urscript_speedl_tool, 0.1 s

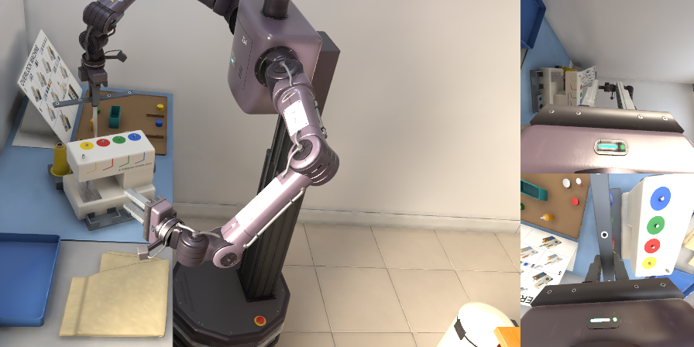R -361 979 1529, 1 100 0, 53 0 -84, 21. L -150 903 992, -78 0 63, 0 -100 1, 32. Base. Camera 1282, 11 61 79, 98 -18 0

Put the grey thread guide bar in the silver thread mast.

speedl(in_tool([-0.003, 0.000, 0.006, 0.00, 0.00, 0.00]), a=5) # right
rq_move(254) # right
speedl(in_tool([0.000, 0.000, 0.000, 0.00, 0.00, 0.00]), a=5) # left
rq_move(180) # left
set_base([0.000, 0.000, 0.00])
